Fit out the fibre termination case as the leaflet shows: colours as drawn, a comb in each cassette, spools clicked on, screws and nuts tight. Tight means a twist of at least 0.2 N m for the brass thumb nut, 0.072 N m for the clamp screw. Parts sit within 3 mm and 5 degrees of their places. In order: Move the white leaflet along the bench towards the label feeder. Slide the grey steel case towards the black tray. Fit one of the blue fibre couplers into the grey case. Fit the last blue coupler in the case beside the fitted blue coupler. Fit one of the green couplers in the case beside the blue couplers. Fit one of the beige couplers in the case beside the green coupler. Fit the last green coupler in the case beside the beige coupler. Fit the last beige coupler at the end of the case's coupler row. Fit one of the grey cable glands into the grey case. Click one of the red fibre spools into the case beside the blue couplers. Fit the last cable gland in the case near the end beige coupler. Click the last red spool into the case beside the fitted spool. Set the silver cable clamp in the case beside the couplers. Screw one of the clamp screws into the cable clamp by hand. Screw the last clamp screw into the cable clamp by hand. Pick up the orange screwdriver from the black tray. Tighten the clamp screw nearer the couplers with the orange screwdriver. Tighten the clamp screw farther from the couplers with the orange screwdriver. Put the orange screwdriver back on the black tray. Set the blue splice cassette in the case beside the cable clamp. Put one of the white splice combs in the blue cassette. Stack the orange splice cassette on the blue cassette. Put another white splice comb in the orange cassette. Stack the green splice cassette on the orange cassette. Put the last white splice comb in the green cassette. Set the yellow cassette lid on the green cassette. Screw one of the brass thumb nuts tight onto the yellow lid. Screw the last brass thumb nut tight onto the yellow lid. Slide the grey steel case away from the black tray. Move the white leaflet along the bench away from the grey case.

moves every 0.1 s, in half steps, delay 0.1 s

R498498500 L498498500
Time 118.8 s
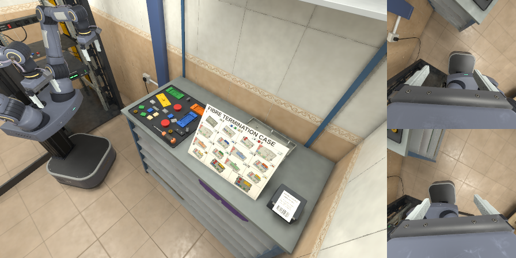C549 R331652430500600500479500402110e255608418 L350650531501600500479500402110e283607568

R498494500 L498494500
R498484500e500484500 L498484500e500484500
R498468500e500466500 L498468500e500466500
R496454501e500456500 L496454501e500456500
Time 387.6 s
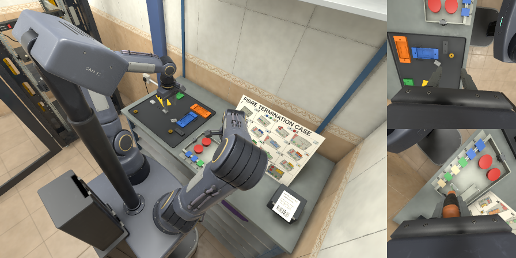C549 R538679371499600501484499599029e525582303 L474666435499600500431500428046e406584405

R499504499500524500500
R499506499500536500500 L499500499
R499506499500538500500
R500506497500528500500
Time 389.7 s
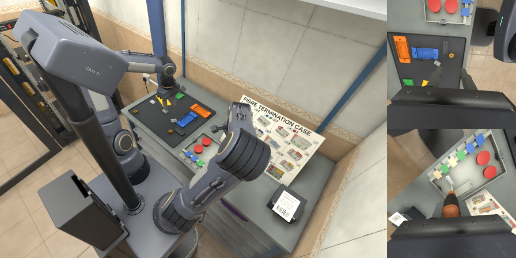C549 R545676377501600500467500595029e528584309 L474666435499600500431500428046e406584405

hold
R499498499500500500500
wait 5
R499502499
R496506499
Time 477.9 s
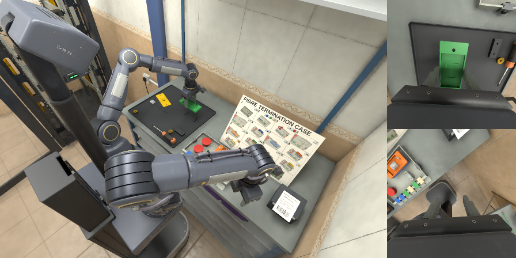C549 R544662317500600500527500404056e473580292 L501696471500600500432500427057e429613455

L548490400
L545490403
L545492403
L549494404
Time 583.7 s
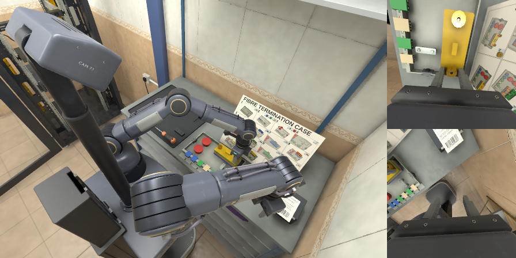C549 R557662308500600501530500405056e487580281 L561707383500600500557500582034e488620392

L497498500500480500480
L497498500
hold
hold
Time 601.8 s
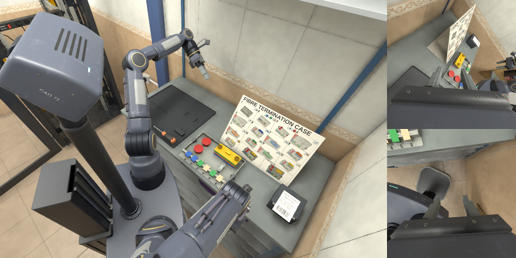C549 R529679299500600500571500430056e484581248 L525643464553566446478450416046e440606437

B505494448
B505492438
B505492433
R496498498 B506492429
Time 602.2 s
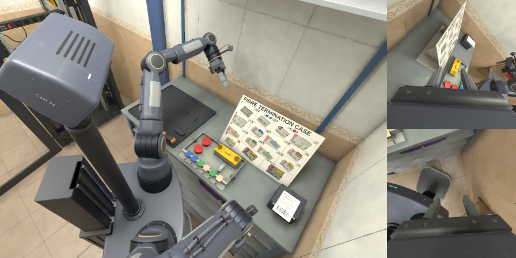C549 R527679283500600500559500419056e476581242 L550643447543566438464450421046e460606435

B506492428
B506492430
B505492434
B505493443
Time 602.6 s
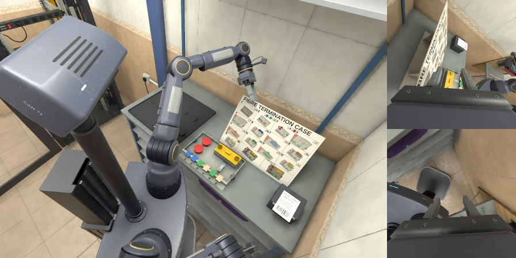C549 R521679265500600500541500409056e462581235 L578643420529566431449450431046e487606427

B504495455
B503497468
B501498483
hold
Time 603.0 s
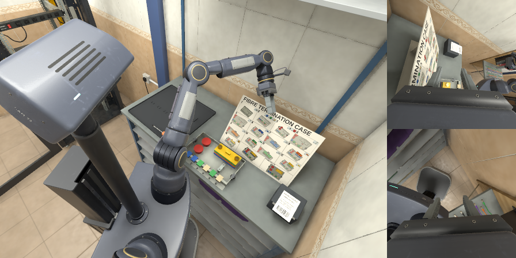C549 R515679254500600500529500404056e451581232 L591643401520566428440450437046e504606418

hold
hold
hold
hold
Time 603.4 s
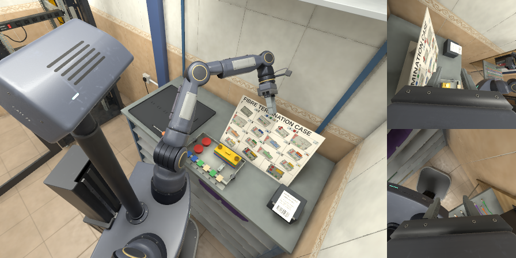C549 R515679254500600500529500404056e451581232 L591643401520566428440450437046e505606418

hold
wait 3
L525502510
L555506522500498500500
L576514527
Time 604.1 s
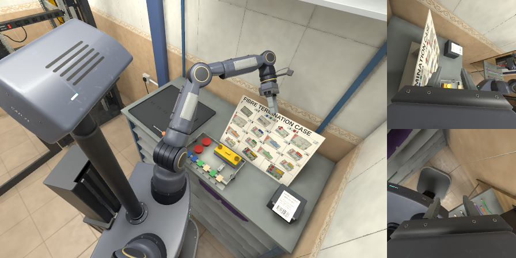C549 R515679254500600500529500404056e451581232 L595643403521566428440450437046e508608418

L579518528502498500500
L559532523
L532546515500498500500
L511552510
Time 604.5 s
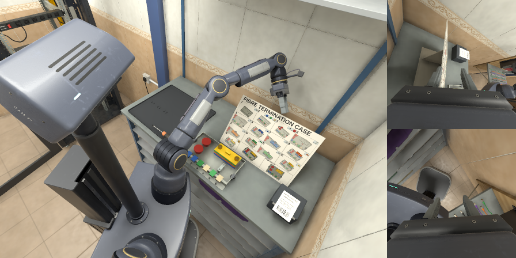C549 R515679254500600500529500404056e451581232 L610649408521566428441450437046e527622417

L500552502
L492544494
L489532488
L489516490
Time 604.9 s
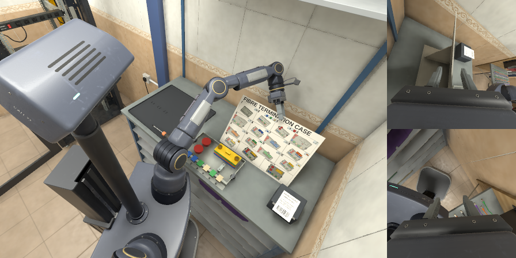C549 R515679254500600500529500404056e451581232 L610660409521566428442450436046e526626420

hold
L498498499
L498498499500500500460
L498498499500500500460
L498496499500500500460
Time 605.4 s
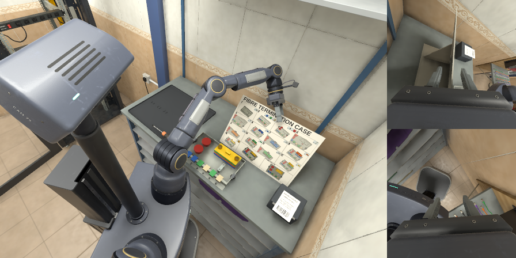C549 R515679254500600500529500404056e451581232 L609662408521566428442450436046e524625421

L498496499502500500461
hold
hold
hold
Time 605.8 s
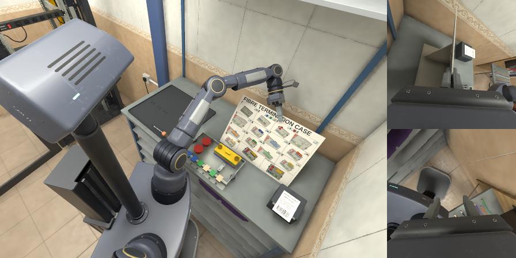C549 R515679254500600500529500404056e451581232 L609661408521567429441450436003e524625420

L498482499
L498460499
L497432497
L495412497
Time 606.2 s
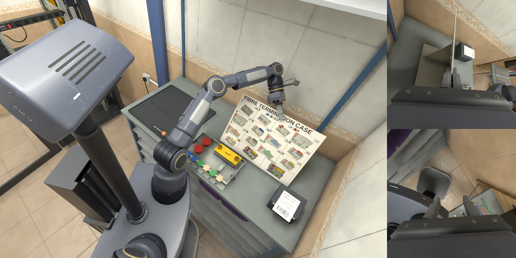C549 R515679254500600500529500404056e451581232 L610658408521567429442450436003e525624419

L482408494
L463414490498500499500
L437440486
L417472481
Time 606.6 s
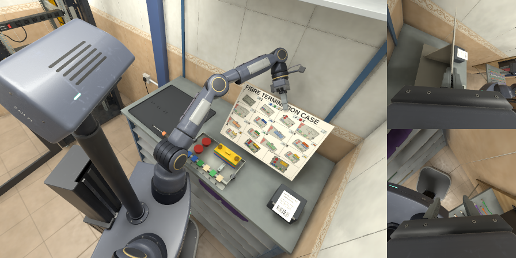C549 R515679254500600500529500404056e451581232 L606640407522567429441450436003e524618416

L421490480e411446507
L440498483
L467500491
hold
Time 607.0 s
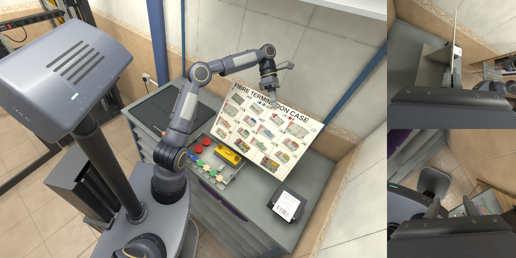C549 R515679254500600500529500404056e451581232 L591637403522566428441450436003e506606417

hold
hold
L495496497
B500500506
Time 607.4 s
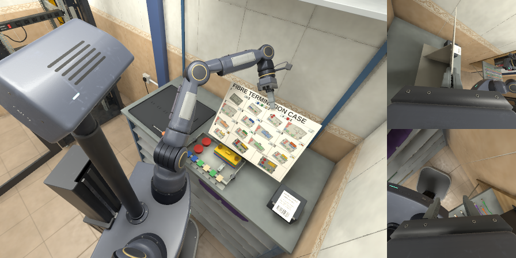C549 R515679254500600500529500404056e451581232 L590637403522566428441450436003e505605417

B499501517
B498502532
B498503545
B497504556
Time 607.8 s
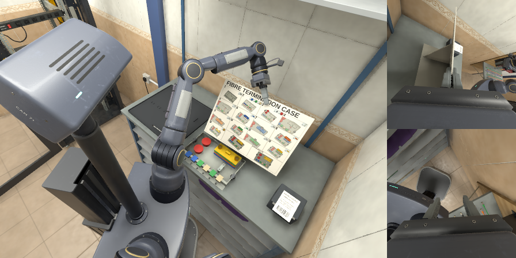C549 R518679259500600500535500406056e454581232 L583637413526566430446450432003e499605420

B497505565
B496505570
B496504574
B496504573
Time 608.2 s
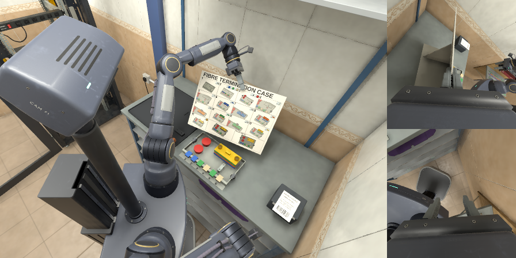C549 R527679275500600500553500415056e469581236 L560637439540566437460450423003e477605428

B497504569
B497504562
L498498498 B497504553
B498503540
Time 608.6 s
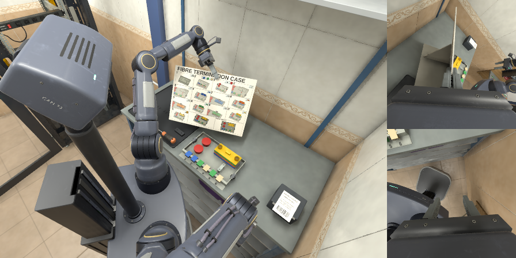C549 R531679291500600500567500426056e483581242 L534637457551566445475450417003e451605433

B499502526
B499501513
B500501509
B501502517
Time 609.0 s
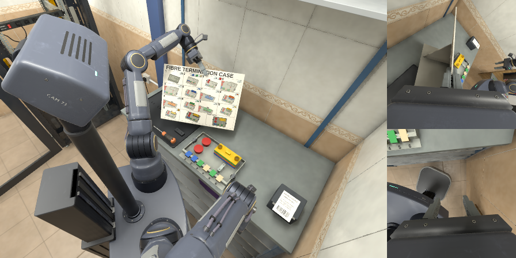C549 R532679299500600500574500432056e489581246 L520637465555566450482450415003e440605433

B501503531
B502504545
B502506556
B502507564
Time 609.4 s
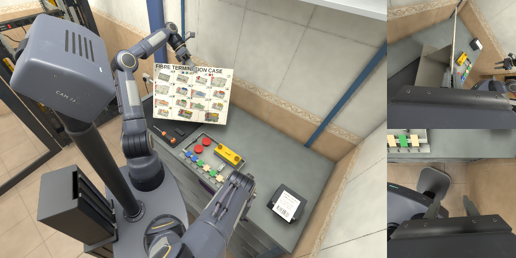C549 R534679309500600500581500441056e495581251 L504637473560566456492450414003e430605433

B503507570
B503507572
B503507572
B502507566
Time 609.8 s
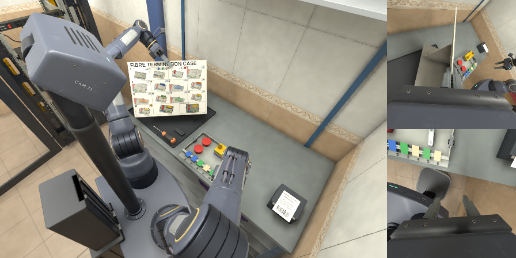C549 R534679331500600500591500459056e508581265 L470637485568566470510450414003e407605430

B502506560
B502505550
B501504536
B501502523
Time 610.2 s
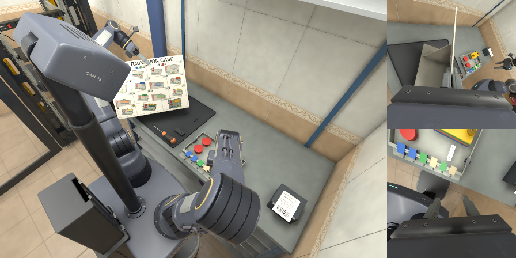C549 R530679347500600500597500475056e516581279 L441637488572566482524450417003e387605423

hold
hold
hold
hold
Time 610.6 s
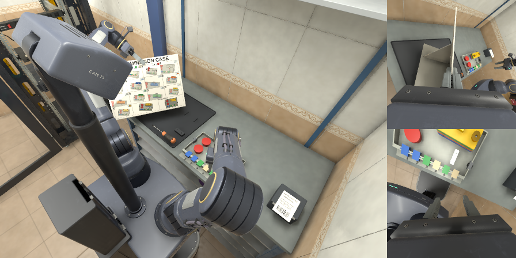C549 R530679350500600500598500478056e518581283 L437637488573567484527450417003e383605421

R497502500500502500518
R484514518500510500500
R469528540500520500500
R457540557500528500500 L502496496
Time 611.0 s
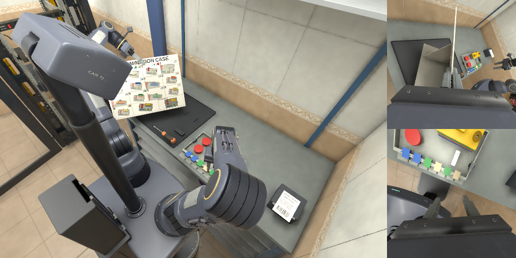C549 R528680352500600500597500475056e520581285 L437637488573566484526450417003e383605421

R451546568500532500500
R444550572501536501500
R445550570503536500500
R448548568501534499500 L499496496
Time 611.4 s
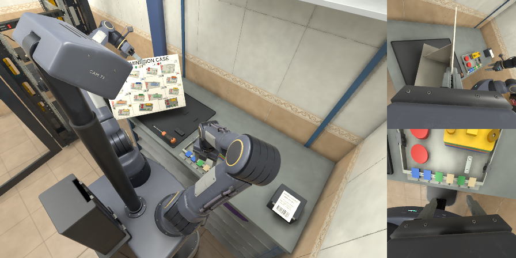C549 R516692368500600499587500450074e533585305 L437637488573566484527450417003e383605421

R454544559500530500500
R466540543501522501500
R479530525503514500500
R491516511
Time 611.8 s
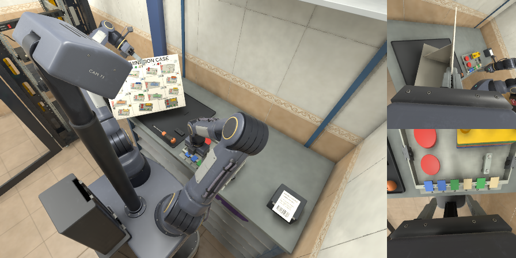C549 R507701380500600499575500434074e534589327 L437637488573566483527450417003e383605421

hold
hold
hold
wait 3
R499528496
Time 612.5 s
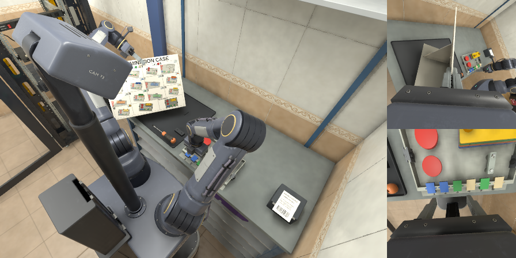C549 R507702381500600500574500433074e534590330 L437637488573566483527450417003e383605421

R497554497500502500500
R497556500
R499544499
R500538497
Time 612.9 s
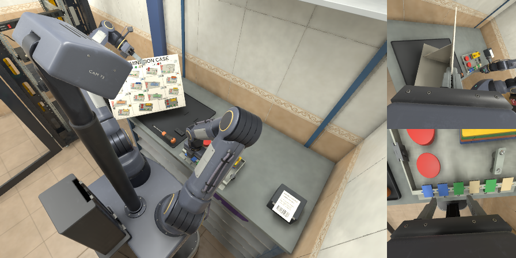C549 R506711381500600500574500432074e533593337 L437637488573566483527450417003e383605421

R501532499
R506520503
R514508506
R529500511
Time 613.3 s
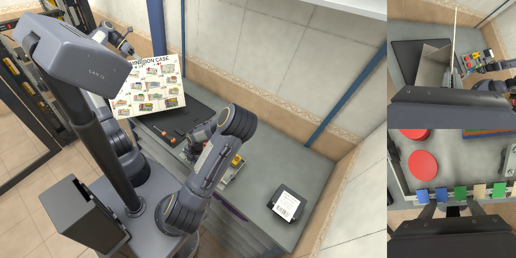C549 R507718381500600500574500433074e533597343 L437637488573566483527450417003e383605421

R549498517
R568498526e540518487
R574500527e542520486
R574500527501500499500e533518488
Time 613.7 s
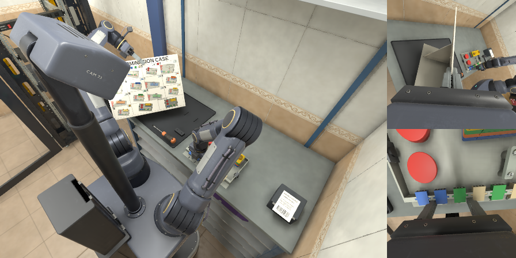C549 R514718385499600499574500433074e539599341 L437637488573566484526450417003e383605421

R574500526
R576500525
R578500525
R580498527
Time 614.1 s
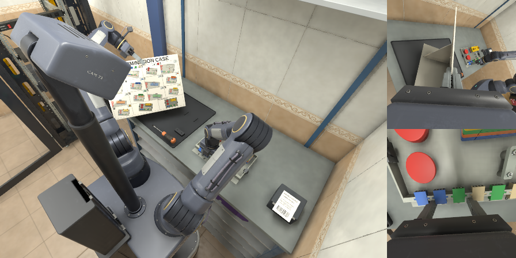C549 R528719390499600499574500433073e545603339 L437637488573566484526450417003e383605421

R580498527
R577500527
R576500525
R578500525
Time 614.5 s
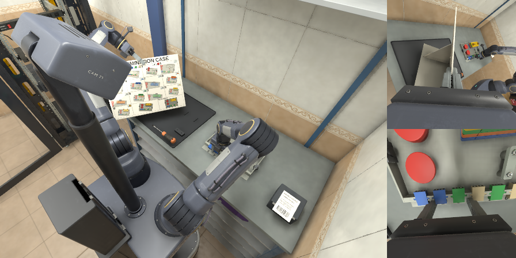C549 R542719395499600499574500433074e550607338 L437637488573566484526450417003e383605421

R577500524
R580500524
R580500524
R580500524
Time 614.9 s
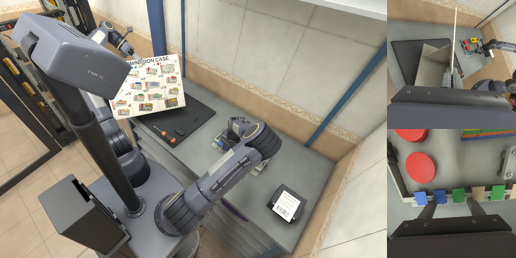C549 R555719400499600499574500433074e555612339 L437637488573566484527450417003e383605421

R578500525e522536506
R578500525
R578500525
R580500524
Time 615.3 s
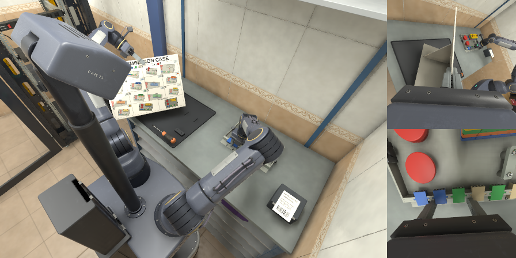C549 R569719406499600499574500433074e559619340 L437637488573566484527450417003e383605421

R577500524
R571500521
R562500516
R541500508
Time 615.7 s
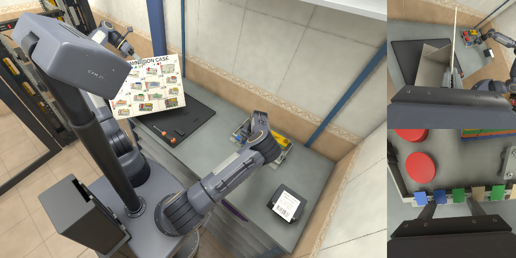C549 R583719411499600499574500433074e561627344 L437637488573566484527450417003e383605421

hold
R513500499501502499500
hold
hold
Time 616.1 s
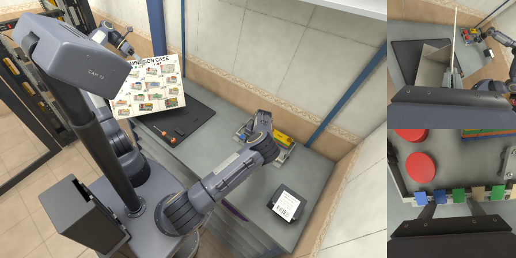C549 R587719412499600499574500433074e562629345 L437637488573566484526450417003e383605421

R504500499
R497498497
R496488498
R494470497
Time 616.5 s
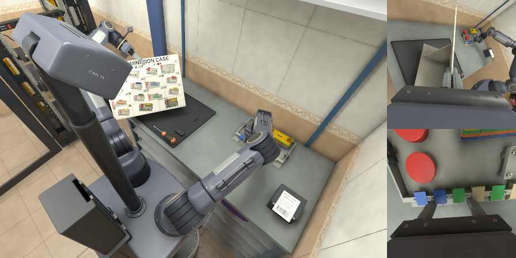C549 R587719412499600500574500433074e562629345 L437637488573566483527450417003e383605421

R496446496
R497426494
R496412484
R490406469e490448460
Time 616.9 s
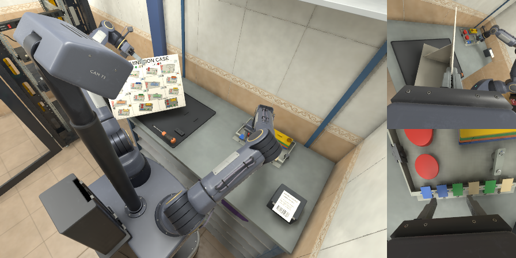C549 R586708412500600500574500432074e560623343 L437637488573566484527450417003e383605420

R482418443
R477440420
R475454406
R472464400
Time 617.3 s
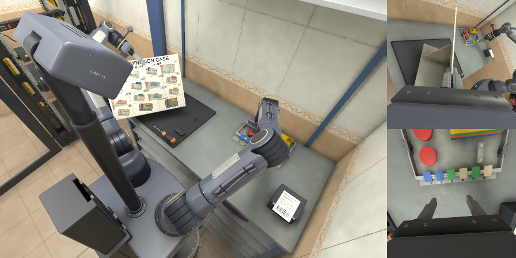C549 R582691401500600500574500432074e557609330 L437637488573566483526450417003e383605420

R469468397500502500500
R471470399
R471470399
R471470399
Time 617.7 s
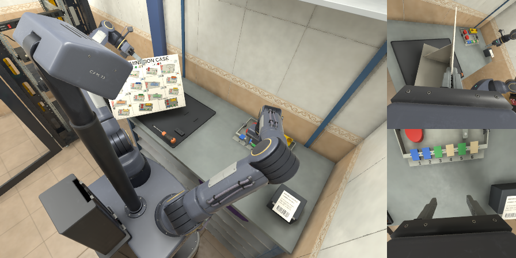C549 R576684380501600501573500432074e550596311 L437637488573566483526450417003e383605421

R472470400500500500500
R472470400 L504496493
R469470397 L525498477500506500500
R471470399 L550498456500512500500
